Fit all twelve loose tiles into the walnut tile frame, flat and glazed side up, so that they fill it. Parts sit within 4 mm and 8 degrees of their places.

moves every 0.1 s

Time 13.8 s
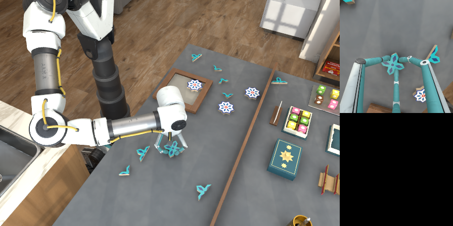C551 R501741401500600500415500553033t500473700i512507700m475514700e417662373

Ri496498500
Ri495498500
Ri495497500
Rt500504499i497498499m505498499
Rt500509498i493495496m511495497
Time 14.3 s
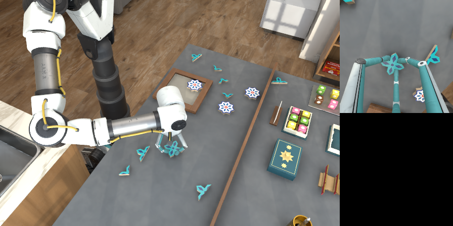C551 R501741401500600500415500553030t500473700i507505700m475514700e417662373

hold
Rm508494497
Rt500507498i493494496
Rm507494498
R499496501
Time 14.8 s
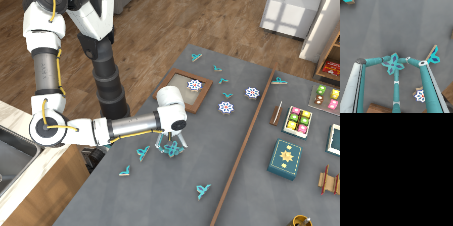C551 R501741401500600500415500553028t500475699i508505699m477514699e417662373

R499493501
R500488501
R500483502500500499500
R501476507497501495500
R503471514494501489500
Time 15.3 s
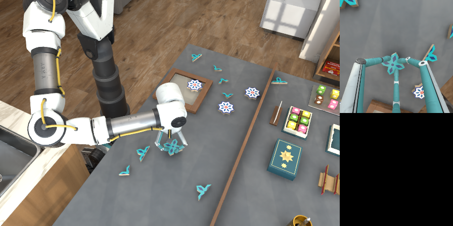C551 R501736401501600499415502553028t500475699i507505699m477513699e416661372

R508470528491502481500
R513473543491502476500
R519478560496503480500
R524482574502503488500i497492498m503500499
R526487585506504494500
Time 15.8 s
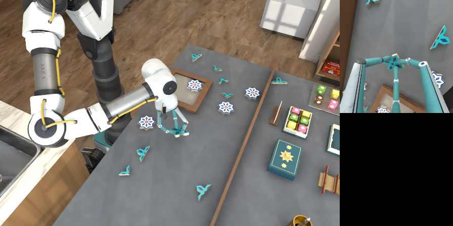C551 R508727417525596490421526555021t500476699i505506698m484509697e418664374

R523491592508504498500
R516495596508504499500t500507498i498491498
R509498597508504499500
R502501596509504498500t500505499i499492499m498500501
R496504592509504500500t500503500i501494500m496502502e534528547
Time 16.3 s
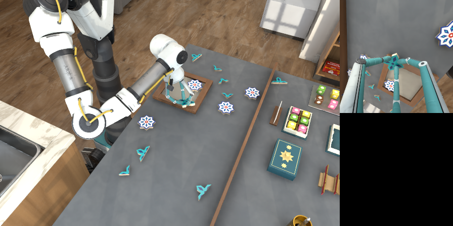C551 R516725455527596499425522562021t500476699i506506699m485509697e439678391

R495506581506504509500i500494499e548513547
R497508569502503519500t500504499e562497546
R502510551498502523500e564485541
R504513536496501522500t500505498i497494498m501499499e554481532
R502513520497501515500t500504499i498495499m500500499e535484518
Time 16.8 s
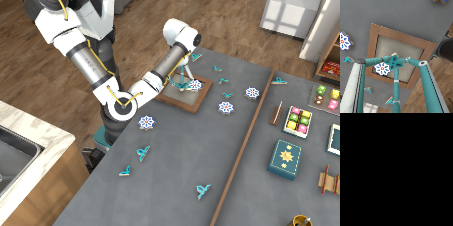C551 R515729481507600501425505566024t500475699i508505699m482511698e461678408

R500511510e519488506
R499508503e509490498
R499505501e505491495
hold
hold
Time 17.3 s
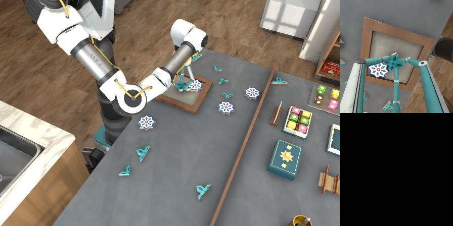C551 R514733483500600500425500566025t500475699i508505700m481511698e467674409

hold
hold
R500500501502500499500
R500500500504500498500
R500502499507501497500
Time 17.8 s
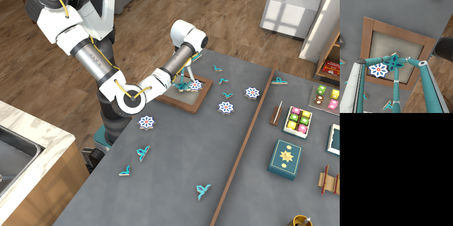C551 R515733483501600502425499566025t500475699i508505700m481511698e466674408

R499503498510501496500
R499504497512501495500
R499505497514501494500
R499505497514501494500
R500505497513501495500
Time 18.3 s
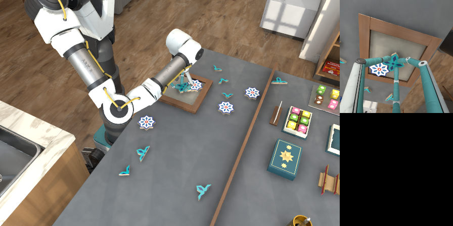C551 R515735482508598518426494567025t500475699i508505700m481511698e455677400

R499504498510501496500
R500503499508501497500
hold
R499501501
hold
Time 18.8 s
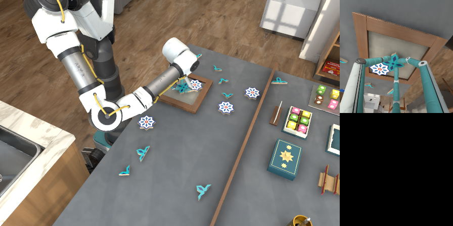C551 R515736482512595528426490566025t500475699i508505700m481511698e448679397

hold
R500500501
hold
Rt500503499
R500499501t500501500i499498500
R500498501t500499500i501500500
R500495502t500498500i501501500m499501500
R500492502t500498500i502501500m498501500
R499488502t500498500i502501500m497502500
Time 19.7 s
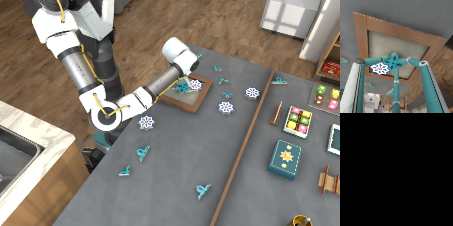C551 R515735482512595528426490566028t500473699i509507700m480511698e448679397

R500485501500500499500t500495500i507503500m494503501
R503483499501500493500t500489500i516508500m489506501
R507482495502500485500t500485500i523513500m485509501
R516483489501500476500t500483501i523513500m483510501
R526486484500501472500t500483501i520511500m484510501
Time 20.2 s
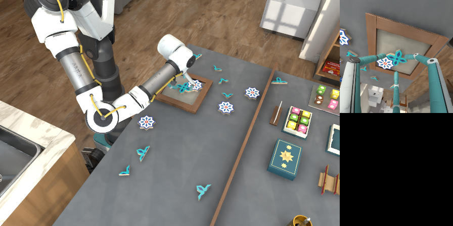C551 R518729481524593529425499566071t500455699i533520700m463521699e444677393

R539488478496501475500t500487500i514508499m487507500
R550491474492502482500t500494500m494503500
R557493473489503490500t500500499i503502500m499500500
R561496472487504496500t500503500
R562499472487504502500t500502500e545482513
